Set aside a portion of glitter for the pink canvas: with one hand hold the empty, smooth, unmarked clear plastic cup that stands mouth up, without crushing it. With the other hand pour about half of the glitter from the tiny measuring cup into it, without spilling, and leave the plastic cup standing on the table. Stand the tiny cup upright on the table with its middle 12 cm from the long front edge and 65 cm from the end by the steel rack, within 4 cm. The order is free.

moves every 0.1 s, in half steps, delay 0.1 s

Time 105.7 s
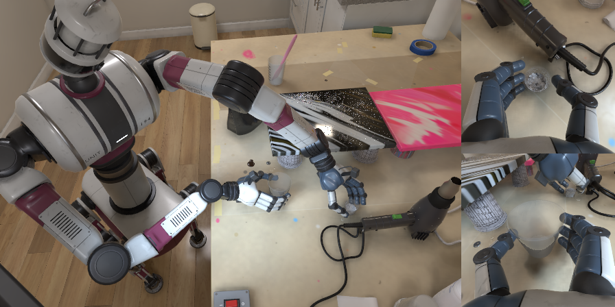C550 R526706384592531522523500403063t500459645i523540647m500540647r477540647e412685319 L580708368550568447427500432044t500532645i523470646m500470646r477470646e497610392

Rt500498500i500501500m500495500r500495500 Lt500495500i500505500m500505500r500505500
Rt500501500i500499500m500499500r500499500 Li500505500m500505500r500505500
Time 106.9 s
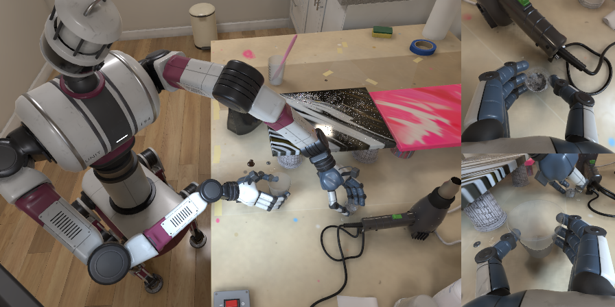C550 R526706384592531522523500403059t500460645i523538647m500536647r477535647e412685319 L580707368550568446426500432035t500526645i523476646m500474647r477476646e497608392

R500492500 L491446503506518492500
R500492500 L486446503509526491500
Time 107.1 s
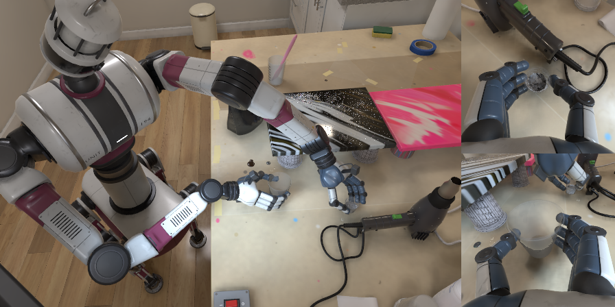C550 R526706384592531522523500403059t500460645i523537647m500536647r477535647e412684319 L579704368549568445425502434035t500526645i523477646m500474647r477476646e497606393

R500490500 L483456499513532489500e485474499
R499490498 L482470497513534489500e488486496
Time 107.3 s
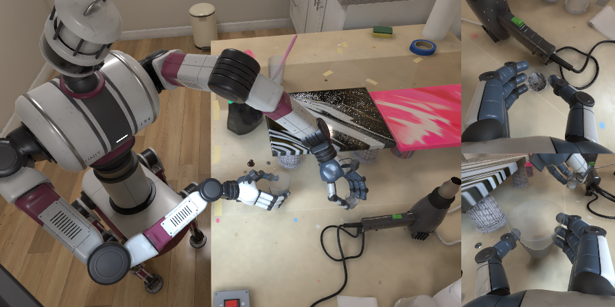C550 R526705384592531522523500403059t500460645i523537647m500536647r477535647e413683318 L577697368546568443418509444035t500526645i523477646m500474647r477476646e494601393

R502490493 L484476495513536489500e491490497
R503490489 L482480496513536489500
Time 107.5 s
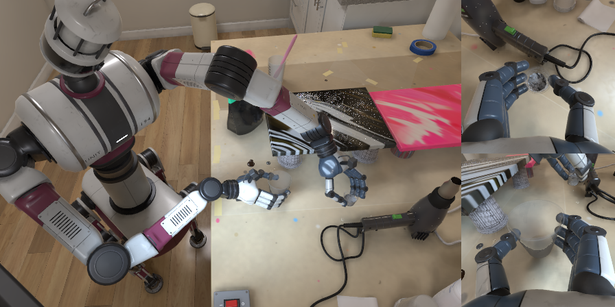C550 R526704384592531522524500403059t500460645i523537647m500536647r477535647e413683318 L576694368543569441413513452035t500526645i523477646m500474647r477476646e493600393

R505492484 L482478496513534489500
R504496482 L482480496513534489500
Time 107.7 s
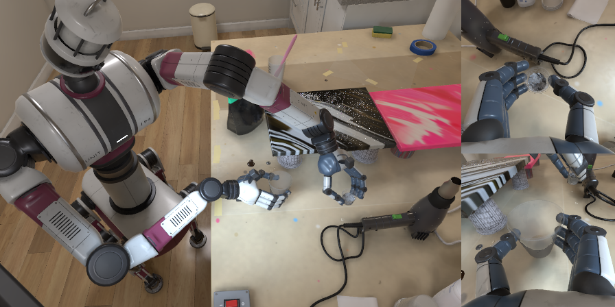C550 R526703383592531522523500403059t500460645i523537647m500536647r477535647e413682317 L573692367537570439407520468035t500526645i523477646m500474647r477476646e492599392

R506496479 L484482495513536489500
R504496480500498500500 L482482496513536489500
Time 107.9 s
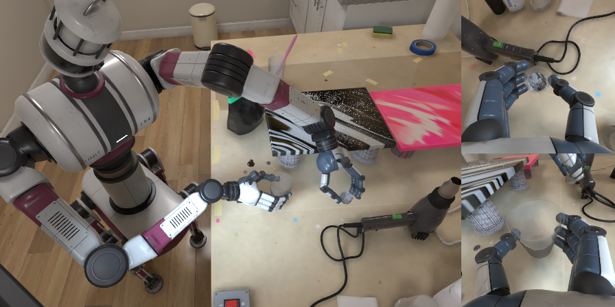C550 R527702381592531522523500403059t500460645i523537647m500536647r477535647e413681315 L571690367532572438405525481035t500526645i523477646m500474647r477476646e491598392

R504496480 L481482494513534487500
R503498478 L479482494513534487500
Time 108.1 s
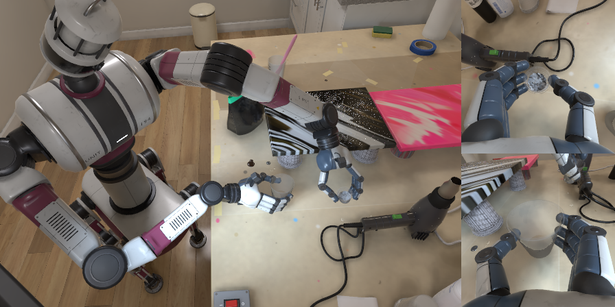C550 R527702378592531523524500403059t500460645i523537647m500536647r477535647e412679314 L569688366527574438405530494035t500526645i523477646m500474647r477476646e490597392

R506496479 L479484494511534488500
R506496479 L478484497511534488500
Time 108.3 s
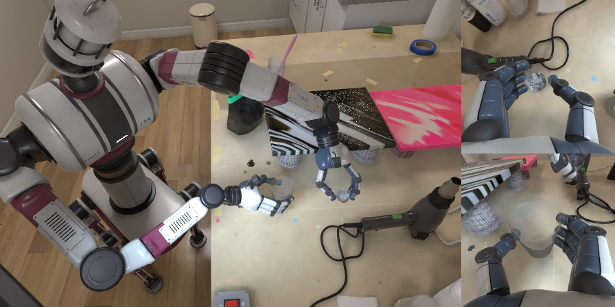C550 R527702377592531523524500403059t500460645i523537647m500536647r477535647e412679313 L567687366524575438406534504035t500526645i523477646m500474647r477476646e490597391

R506496479500498500500 L478484497510534486500
R504498480 L476486497510536486500
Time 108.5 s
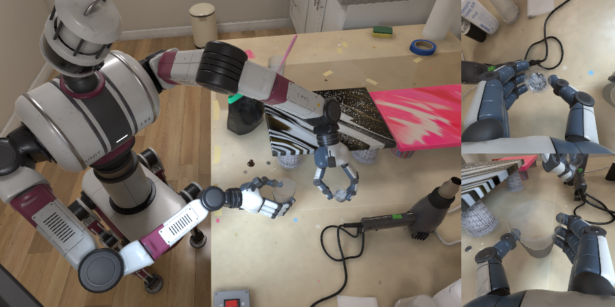C550 R528701374592531523524500403059t500460645i523537647m500536647r477535647e412677311 L564685365519577439410538520035t500526645i523477646m500474647r477476646e488595391

R504498480e495498491 L473488496510536486500
R506496479 L474488498508534485500
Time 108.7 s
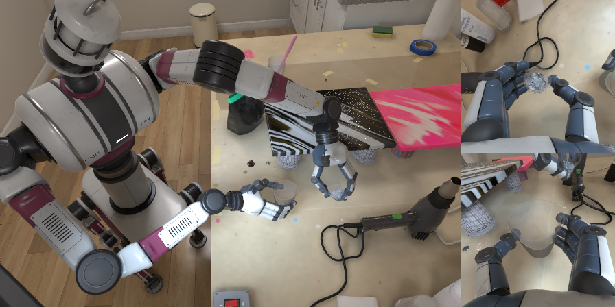C550 R529701372592531524525500403059t500460645i523537647m500536647r477535647e411677310 L562683365515578439416542533035t500526645i523477646m500474647r477476646e486595390

R506496479500498500500 L472488499507534483500e488482502
R504496482 L472490499505534484500e491474511
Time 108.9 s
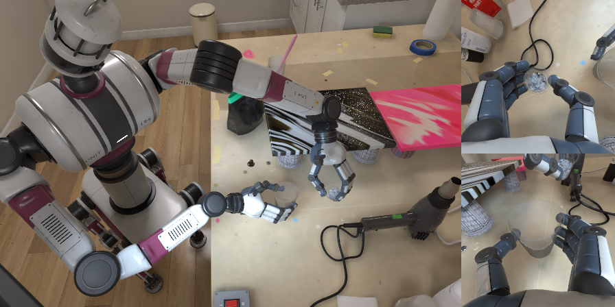C550 R529700370592531524525500403059t500460645i523537647m500536647r477535647e411676309 L559682365512579440423546544035t500526645i523477646m500474647r477476646e485593390

R502498487 L470492499505534484500
R501498491 L471492501504534482500
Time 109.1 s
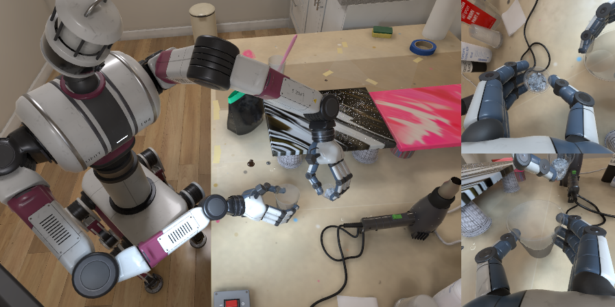C550 R530700368592531525526500403059t500460645i523537647m500536647r477535647e411675308 L556681365510579440432550554035t500526645i523477646m500474647r477476646e484590391

L466496501503534482500e492480509
L465496501503534482500e496470520
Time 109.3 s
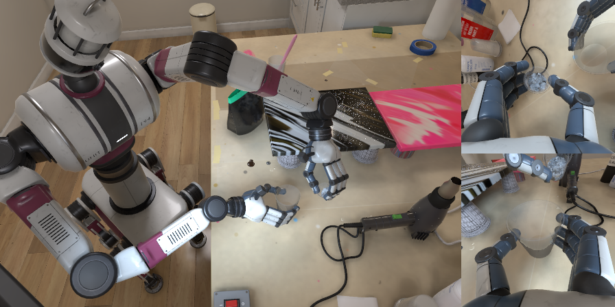C550 R530700367592531525526500403059t500460645i523537647m500536647r477535647e411674308 L553680365508580440440552561035t500526645i523477646m500474647r477476646e483590391

L465496503501534483500
L463494504501534483500
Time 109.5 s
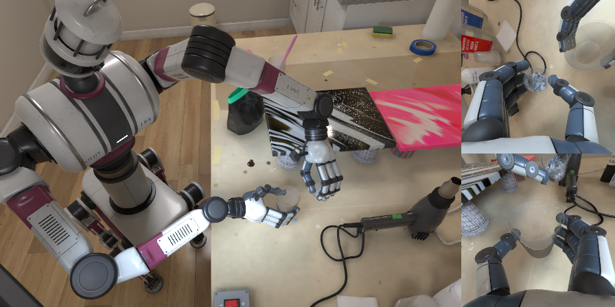C550 R530700367592531525526500403059t500460645i523537647m500536647r477535647e411674308 L549680365506579440455556569035t500526645i523477646m500474647r477476646e482585393

L465500501501534483500
L466498501500534481500
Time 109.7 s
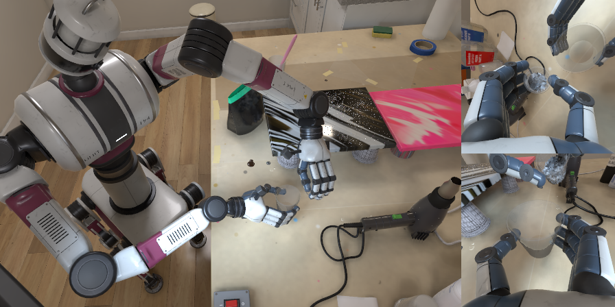C550 R530700367592531525526500403059t500460645i523537647m500536647r477535647e411674308 L545679365503579439467558574035t500526645i523477646m500474647r477476646e480584393

L465496503500534481500
L470496504497532480500
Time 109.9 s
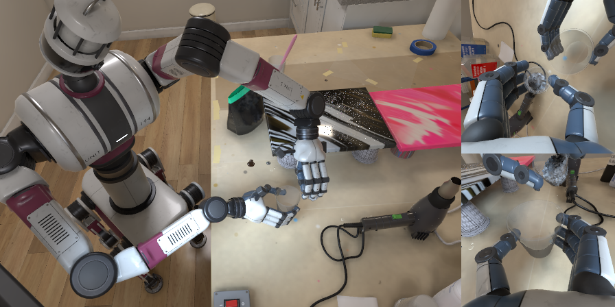C550 R530700367592531525526500403059t500460645i523537647m500536647r477535647e411674308 L541679365501579439481560577035t500526645i523477646m500474647r477476646e478583393

L479500501492528477500
L487502498488526477500
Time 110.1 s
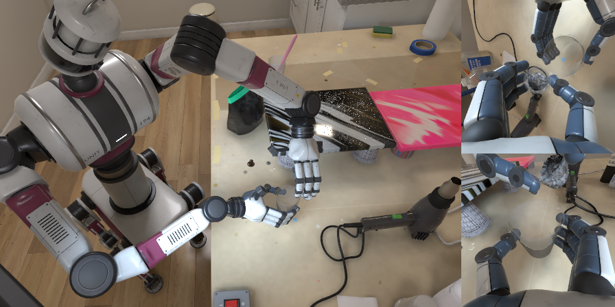C550 R530700367592531525526500403059t500460645i523537647m500536647r477535647e411674308 L538679366501578438495562578035t500526645i523477646m500474647r477476646e478582393

L491502499484524476500
L494502500484522478500
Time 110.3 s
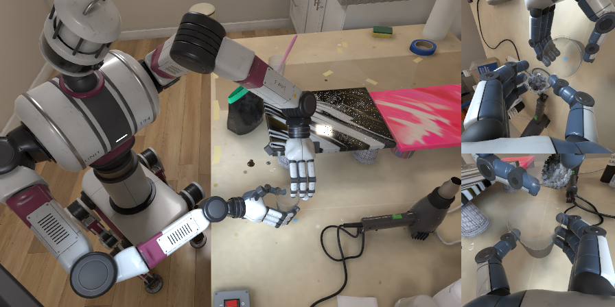C550 R530700367592531525526500403059t500460645i523537647m500536647r477535647e411674308 L537679365501575434508566575035t500526645i523477646m500474647r477476646e479582394

L496502501488516483500
L498502501492510490500
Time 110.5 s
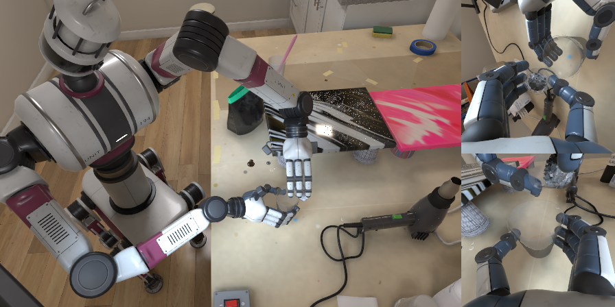C550 R530700367592531525526500403059t500460645i523537647m500536647r477535647e411674308 L537679365502572430516569571035t500526645i523477646m500474647r477476646e480582395

hold
L499500498499502498500
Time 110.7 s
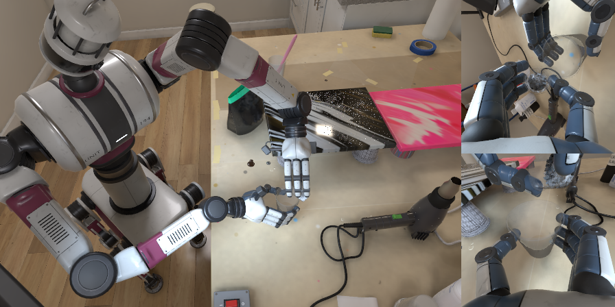C550 R530700367592531525526500403059t500460645i523537647m500536647r477535647e411674308 L536679365502569428522570568035t500526645i523477646m500474647r477476646e481582396

L499500498
hold
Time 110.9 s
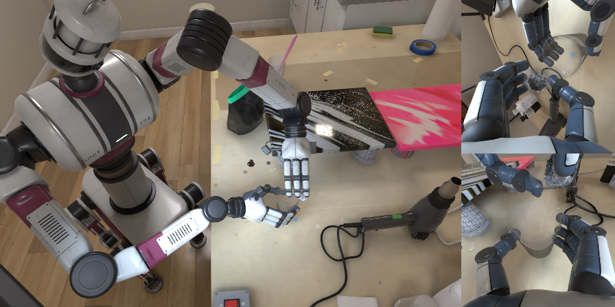C550 R530700367592531525526500403059t500460645i523537647m500536647r477535647e411674308 L536679365502569428523570568035t500526645i523477646m500474647r477476646e481582396

hold
hold
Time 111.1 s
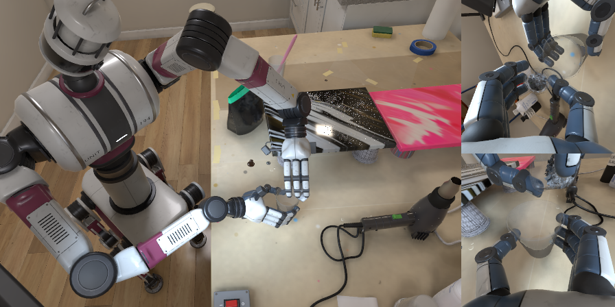C550 R530700367592531525526500403059t500460645i523537647m500536647r477535647e411674308 L536679365502569428523570568035t500526645i523477646m500474647r477476646e481582396

hold
hold
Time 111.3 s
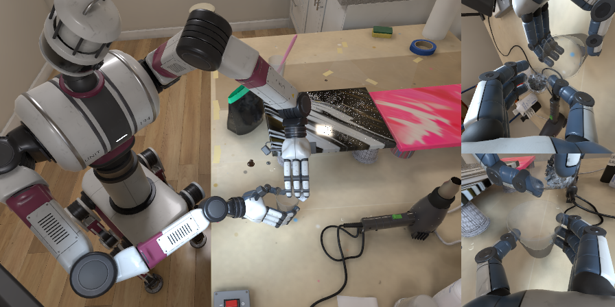C550 R530700367592531525526500403059t500460645i523537647m500536647r477535647e411674308 L536679365502569428523570568035t500526645i523477646m500474647r477476646e481582396

hold
hold
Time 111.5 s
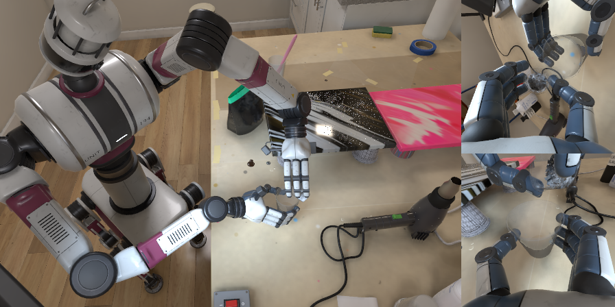C550 R530700367592531525526500403059t500460645i523537647m500536647r477535647e411674308 L536679365502569428523570568035t500526645i523477646m500474647r477476646e481582396

L498502501494508494500
L496502501487514485500
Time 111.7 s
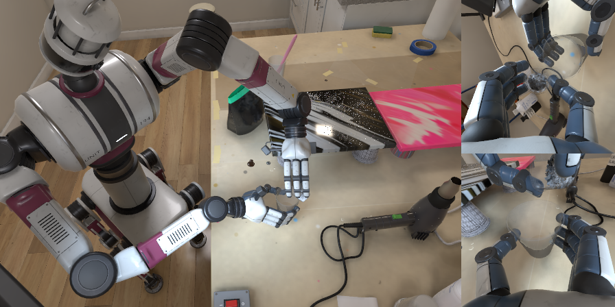C550 R530700367592531525526500403059t500460645i523537647m500536647r477535647e411674308 L536679365502569428524570567035t500526645i523477646m500474647r477476646e482582396

L495502504480510479500
L493498504477504476500
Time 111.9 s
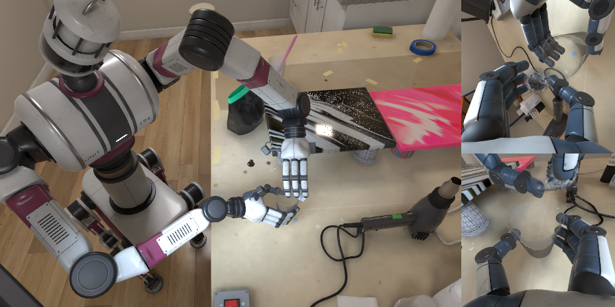C550 R530700367592531525526500403059t500460645i523537647m500536647r477535647e411674308 L536680365502564424532572562035t500526645i523477646m500474647r477476646e484582398

L494498506477500474500
L494498506477500474500
